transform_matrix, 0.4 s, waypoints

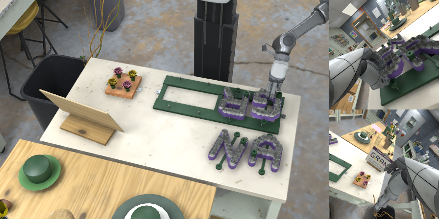R 384 -300 468, 0 0 -100, 100 0 0, 104, tips 9 -10 133, 25 112 135, 7 113 135, -11 113 131. L 421 431 73, 25 2 -97, -96 -10 -25, 27, tips 15 -30 133, 26 -74 135, 7 -74 135, -11 -46 60. Base. Camera 1744 552 1460, -58 -29 -76, -39 92 -5
right matrix: 0.000 1.000 -0.002 0.384 1.000 0.000 0.000 -0.300 0.000 -0.002 -1.000 0.468; gripper: 0.104; thumb: 0.009 -0.010 0.133; index: 0.025 0.112 0.135; middle: 0.007 0.113 0.135; ring: -0.011 0.113 0.131
left matrix: 0.097 -0.962 0.254 0.421 -0.995 -0.096 0.015 0.431 0.010 -0.254 -0.967 0.073; gripper: 0.027; thumb: 0.015 -0.030 0.133; index: 0.026 -0.074 0.135; middle: 0.007 -0.074 0.135; ring: -0.011 -0.046 0.060
base: 0.000 0.000 0.000

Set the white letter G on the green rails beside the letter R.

right matrix: 0.000 1.000 -0.001 0.384 1.000 0.000 0.001 -0.300 0.001 -0.001 -1.000 0.468
left matrix: 0.071 -0.965 0.251 0.419 -0.997 -0.069 0.018 0.431 0.000 -0.251 -0.968 0.071; gripper: 0.012; thumb: 0.013 -0.058 0.123; index: 0.024 -0.060 0.131; middle: 0.006 -0.062 0.130
